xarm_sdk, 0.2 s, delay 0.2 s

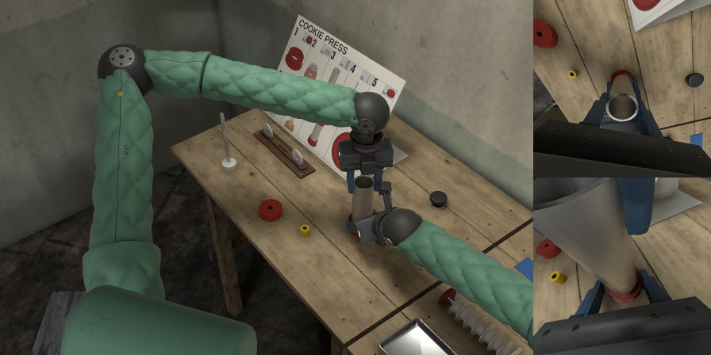R 685 358 27, 15 75 -64, 98 -19 -1, 60. L 686 364 139, 0 0 -100, 87 -49 0, 47. Base. Camera 34 -368 1117, 35 63 -69, 84 -54 -7
right.set_servo_cartesian([685.4, 357.8, 26.8, -179.5, -50.1, 78.5])
right.set_gripper_position(466)
left.set_servo_cartesian([686.5, 363.8, 139.0, 179.9, 0.0, 60.4])
left.set_gripper_position(366)
base.move(0.0, 0.0, 0.0)

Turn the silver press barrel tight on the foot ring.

right.set_servo_cartesian([685.6, 357.3, 26.2, -179.8, -50.0, 78.6])
right.set_gripper_position(390)
left.set_servo_cartesian([686.6, 364.3, 138.0, 180.0, -0.1, 9.2])
left.set_gripper_position(289)
